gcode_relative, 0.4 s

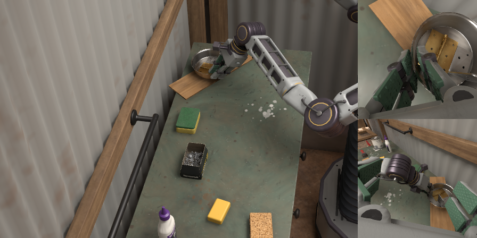R 564 -92 315, 48 81 -34, 73 -58 -36, 112. L 705 54 46, 52 -6 -85, 44 -83 32, 12. Camera 364 1656 1434, 21 -68 -70, -97 -23 -8

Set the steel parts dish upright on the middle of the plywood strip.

T2 G91 G1 X-2.9 Y0.5 Z5.3 A0.0 B0.0 C0.0 S28.7
